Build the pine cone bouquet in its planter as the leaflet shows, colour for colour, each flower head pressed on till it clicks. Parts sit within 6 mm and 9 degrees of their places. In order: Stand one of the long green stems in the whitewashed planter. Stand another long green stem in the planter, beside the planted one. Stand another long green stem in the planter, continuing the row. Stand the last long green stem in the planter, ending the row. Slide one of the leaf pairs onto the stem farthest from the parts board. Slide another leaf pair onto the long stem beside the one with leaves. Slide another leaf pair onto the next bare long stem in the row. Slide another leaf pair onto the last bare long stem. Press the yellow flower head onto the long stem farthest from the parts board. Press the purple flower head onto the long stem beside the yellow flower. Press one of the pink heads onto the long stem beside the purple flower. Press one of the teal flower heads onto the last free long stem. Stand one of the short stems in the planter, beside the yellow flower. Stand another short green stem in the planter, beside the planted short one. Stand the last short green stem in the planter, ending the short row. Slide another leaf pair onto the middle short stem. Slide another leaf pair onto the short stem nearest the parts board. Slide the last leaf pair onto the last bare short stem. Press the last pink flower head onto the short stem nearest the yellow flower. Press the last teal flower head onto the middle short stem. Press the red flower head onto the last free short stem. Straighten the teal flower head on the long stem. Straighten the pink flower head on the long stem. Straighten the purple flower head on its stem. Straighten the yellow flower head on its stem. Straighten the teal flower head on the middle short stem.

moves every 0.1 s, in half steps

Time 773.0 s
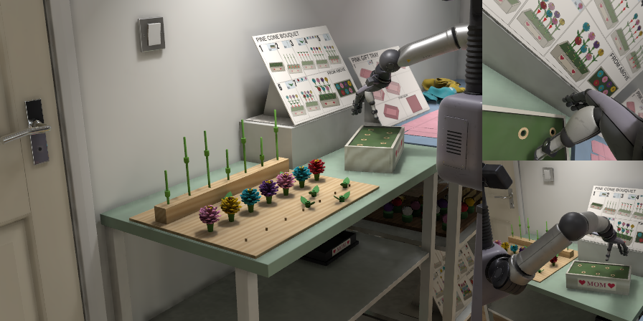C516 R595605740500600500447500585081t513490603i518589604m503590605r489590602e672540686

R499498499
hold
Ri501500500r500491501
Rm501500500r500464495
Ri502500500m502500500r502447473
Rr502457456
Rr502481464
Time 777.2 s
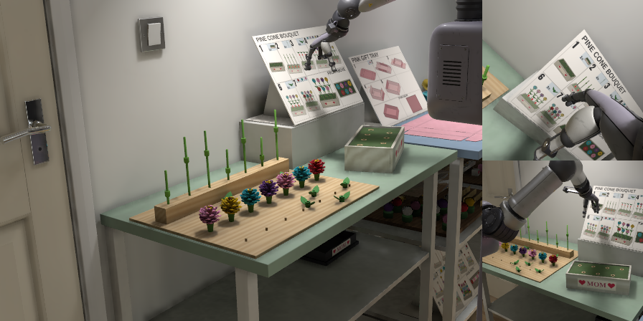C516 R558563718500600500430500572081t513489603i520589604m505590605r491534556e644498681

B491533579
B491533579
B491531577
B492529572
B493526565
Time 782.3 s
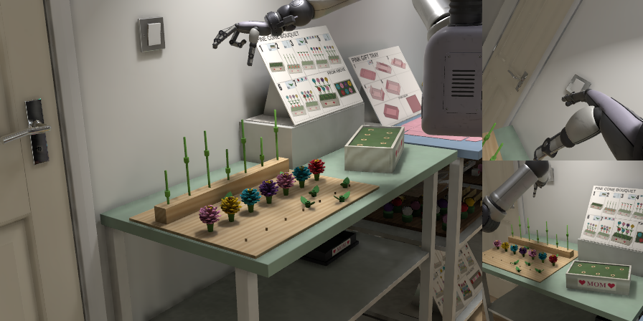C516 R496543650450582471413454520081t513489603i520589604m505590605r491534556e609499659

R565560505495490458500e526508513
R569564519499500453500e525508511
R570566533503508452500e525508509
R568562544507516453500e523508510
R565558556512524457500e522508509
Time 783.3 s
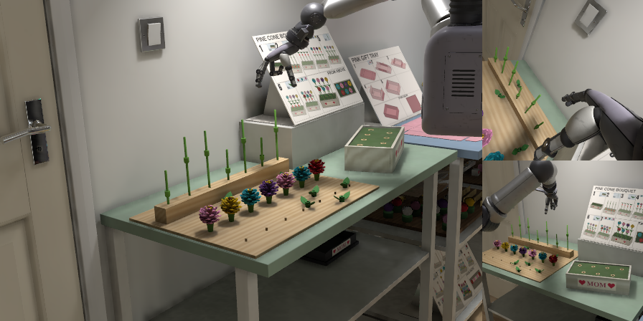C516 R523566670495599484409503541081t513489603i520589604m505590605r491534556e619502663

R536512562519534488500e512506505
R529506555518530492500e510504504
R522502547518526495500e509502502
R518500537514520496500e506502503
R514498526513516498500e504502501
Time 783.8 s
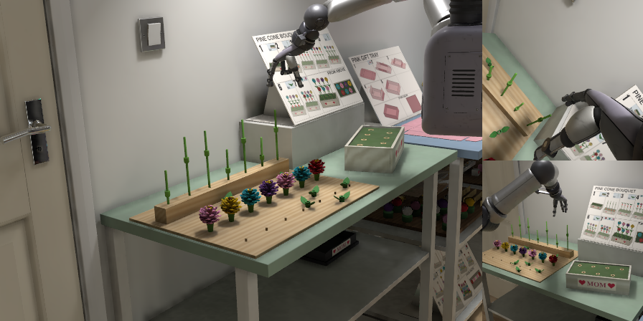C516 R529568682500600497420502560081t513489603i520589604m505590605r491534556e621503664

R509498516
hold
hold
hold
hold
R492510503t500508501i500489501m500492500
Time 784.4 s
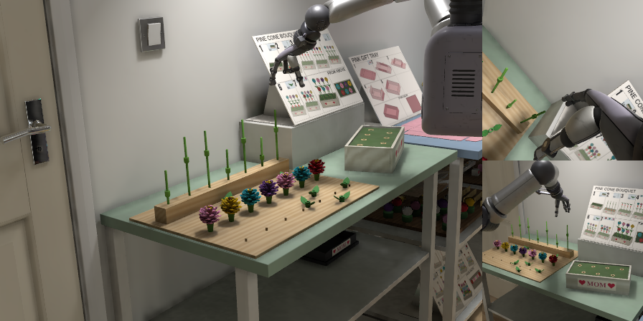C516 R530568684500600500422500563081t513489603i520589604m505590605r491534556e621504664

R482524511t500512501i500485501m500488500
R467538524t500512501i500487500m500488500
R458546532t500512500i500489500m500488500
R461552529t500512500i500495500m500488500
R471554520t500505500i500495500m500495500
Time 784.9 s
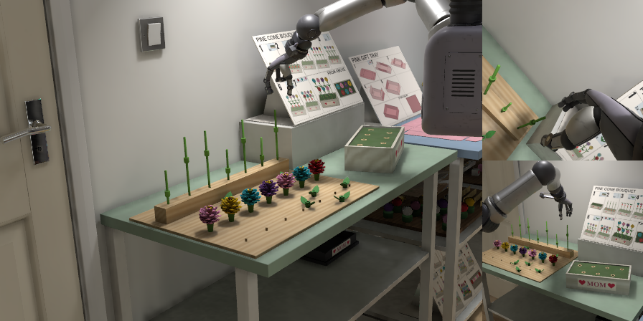C516 R525574688500600500422500563054t513505605i520571605m505573605r491534556e613506665

R486548509t500505500i500497500m500495500
R495538503t500505500i500497500
R500522500t501518497i499492499m500491498r500500498
R500510497500502500500t500504500i500497500m500497500r500500499
Rt500496500i500501500m500501500r500500501
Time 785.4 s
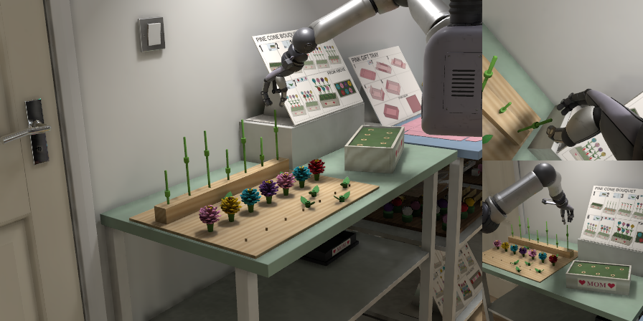C516 R522583690500600500422500563030t513521604i519563605m505563604r491534554e608508665

Rm500504501r500500501
hold
hold
hold
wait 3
R500522500t500506500i500495500m500495500e496514507
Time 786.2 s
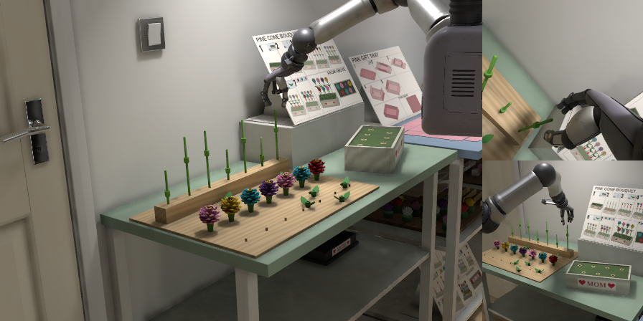C516 R522583690500600500423500564041t513512604i520566605m505567605r491534555e608508665

R500548503
R500576503i500495500m500495500
R501584501501500501500t500504500i500495500m500495500
R501576499t500504500i500495500m500495500
R501558496i500495500m500495500
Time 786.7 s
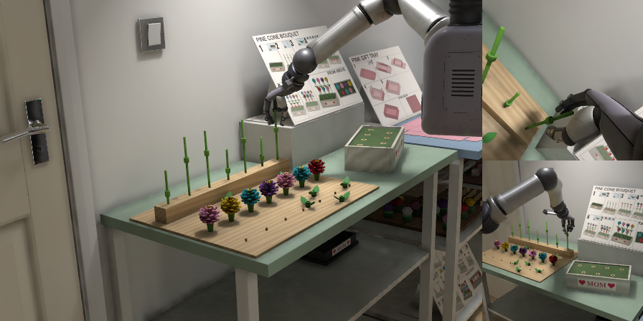C516 R522598691500600500423500564025t513520604i520557605m505558605r491534555e603513666

R500534497t500504500i500495500m500495500
Rt500504500i500495500m500495500
Rt500504500i500495500m500495500
Rt500504500i500495500m500495500
Rt500504500i500495500m500495500
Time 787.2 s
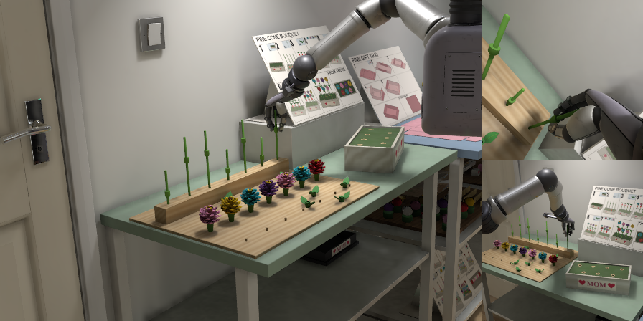C516 R522601691500600500423500564012t513525604i520550605m505550606r491534555e601514667

Rt500504500i500495500m500494500
Rt499504500i500495500m500494500
Rt499500500i500500499m500494500
Rt500504499i500497499m500499499
Rt501508498i499497499m500499498r500500498
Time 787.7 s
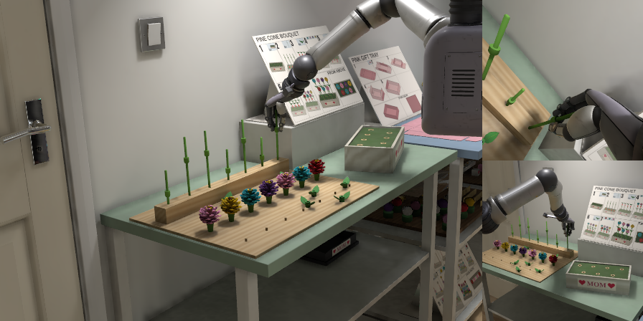C516 R522601691500600500423500564007t512526605i520547605m505545606r491534555e601514667

Rt501507498m500500498
Ri499496499m500498499r500500497
hold
Rt501505499r500501498
hold
R501496499
R501484499
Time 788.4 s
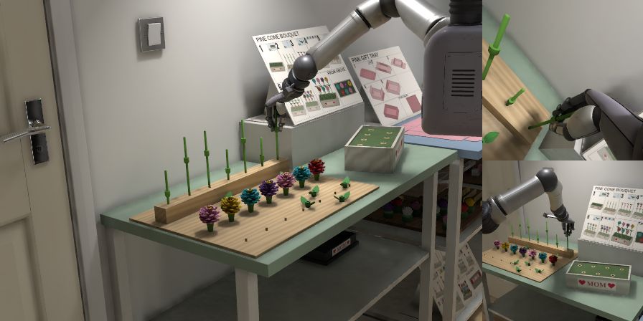C516 R522601691500600500423500564006t513527605i520547606m505545605r491535551e602514667

R503466497
R501440496e525480499
R505418497e540474498
R529402504500498500500t501506498r500500499
R557396511500496500500
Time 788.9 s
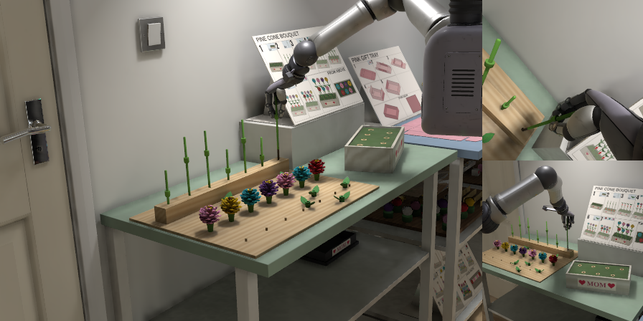C516 R523589691500600501423499564006t513527605i520547606m505545605r491535551e608510666

R586400521500494500500i499495498
R598412526500492500500t501507498
R589432526499490499500r500500499e620536513
R572452522499490499500e607598531
R559466521500492497500t502507498e587658541
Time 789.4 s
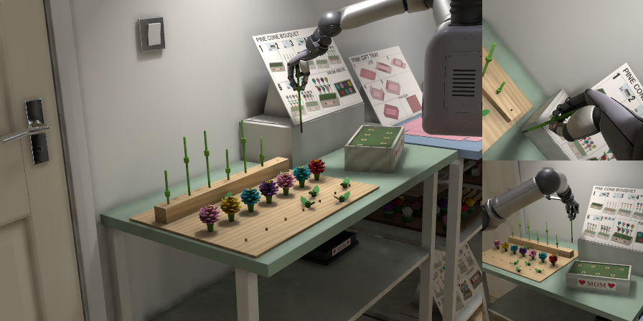C516 R541572696499600500419499559006t513527604i520547606m505545605r491535550e632514669

R558470525501494499500e567674533
R577466540501494499500
R599460551500490500500
R614464562500486500500e540628485
R621472571500484500500e537588480
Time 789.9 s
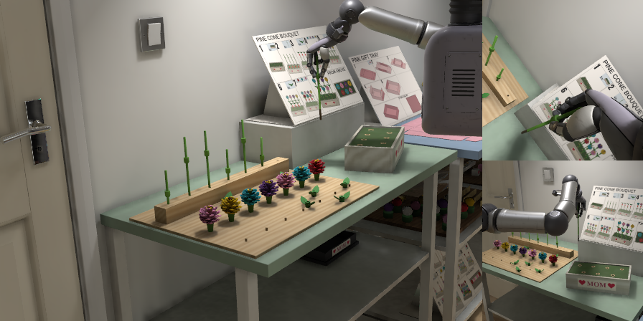C516 R556565705498600500415498553006t513528604i520547606m505545605r491535550e644548672

R622484577501484499500e536546481
R621490581501484499500e534524483
R614500586501484499500e528508487
R610508590501484499500e518500492
R603520592501486499500e512492495
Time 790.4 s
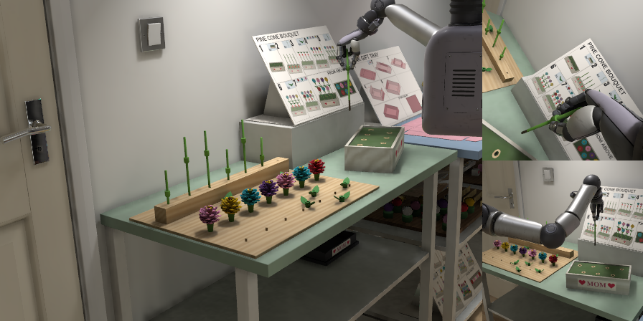C516 R580563722498600500409498542006t513528604i520547606m505545605r491535550e650555669

R599532594501488499500e504484501
R589544593501490499500
R580550590503492500500
R564556579503494500500
R547560561
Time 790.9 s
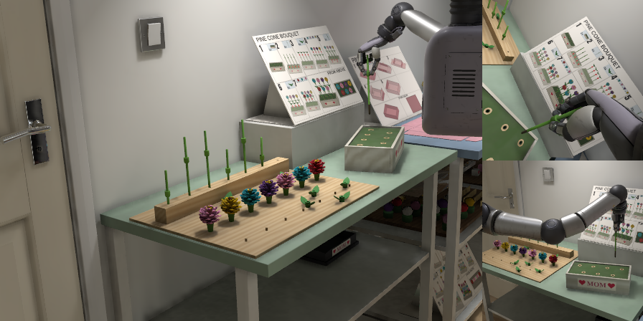C516 R598572742498600500406498535006t513528604i520547606m505545605r491535550e649550670

R528554538501498499500
R514546518
R503528505
hold
R500504497
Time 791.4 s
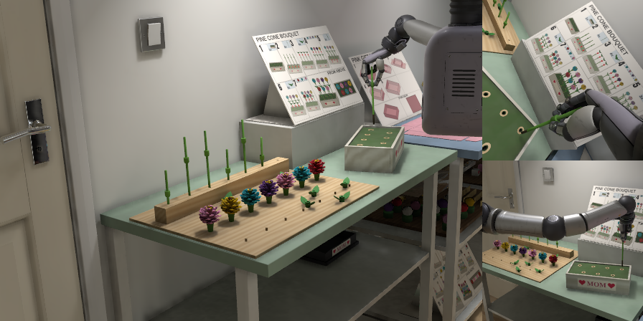C516 R602581747498600501406498534006t513528604i520547606m505545605r491535550e647549671

hold
hold
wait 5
R499498499
hold
hold
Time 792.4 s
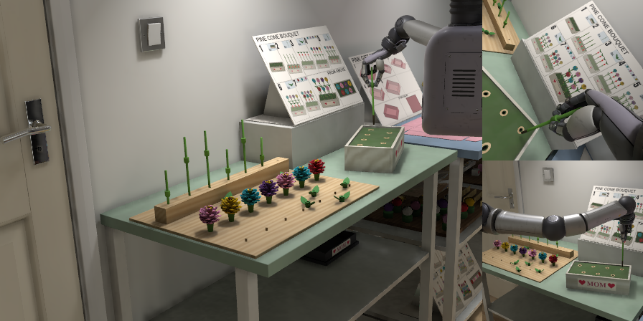C516 R602581747498600501406498534006t513528604i520547606m505545605r491535550e647549671

hold
R496504499500500506500
R494510500499500510500
R494510500
hold
hold
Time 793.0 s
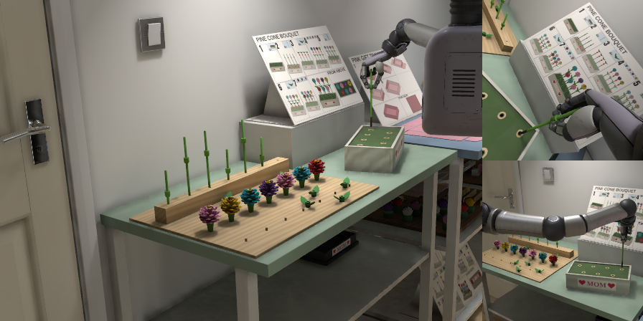C516 R601583747494600500406494534006t513528604i520547606m505545605r491535550e647549671

hold
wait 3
R500512497
R501524496499500501500
R501534496
R501536496
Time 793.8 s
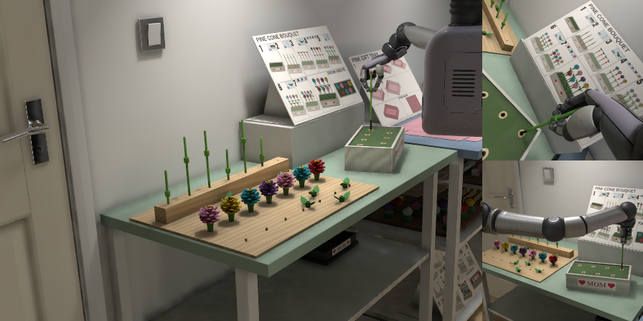C516 R601586747493600500406494534006t513528604i520547606m505545605r491535550e648550671

R500534497
R500532497
R500526497
R500522497
R500518497
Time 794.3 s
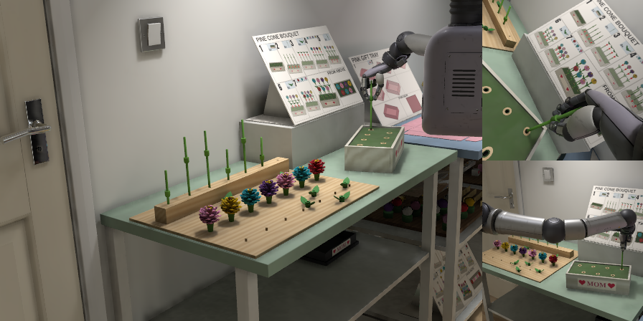C516 R601592747493600500406494534006t513528604i520547606m505545605r491535550e648551671

R500514497
R498508496
hold
hold
R500500497
hold
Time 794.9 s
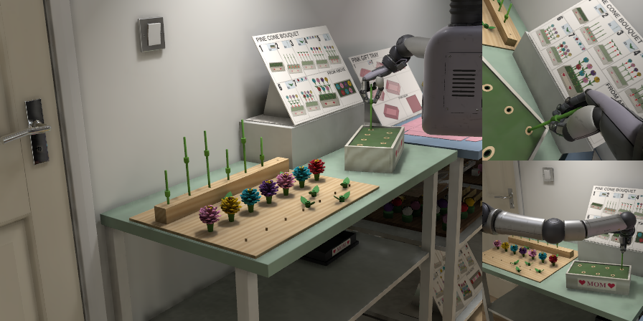C516 R601595747493600500406494534006t513528604i520547606m505545605r491535550e648551671

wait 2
Rt501503499i499497499m500499500
Rt500499500i500499500m500500501
Rt500499500i500502500m500502500
Rt500498500i500503500m500503500
Rt500497500i500504500m500505500
Rt500494500i500508500m500510500r500500501
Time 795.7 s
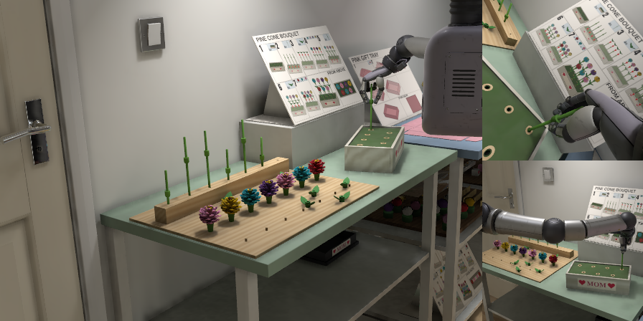C516 R601595747493600500406494534010t513526604i520550606m505547605r491535550e648551671

R498496496t500496500r500499503
Rt500499500r500499504
Rr500499504
Rr500500503
hold
